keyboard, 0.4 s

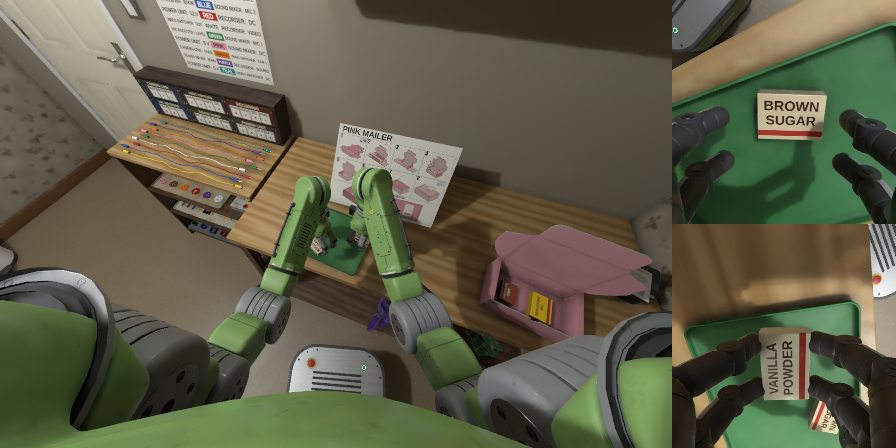R 85 668 373, 0 100 0, -55 0 -83, 28, tips 18 -21 146, 18 23 146, -18 23 146, -18 -21 146. L -61 718 396, 0 100 0, -67 0 74, 77, tips 18 46 147, 18 -46 147, -18 -46 147, -18 46 147. Base. Camera 779, 0 84 54, 100 0 0

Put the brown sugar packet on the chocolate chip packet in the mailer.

R> x15 L> a3 f38 w2
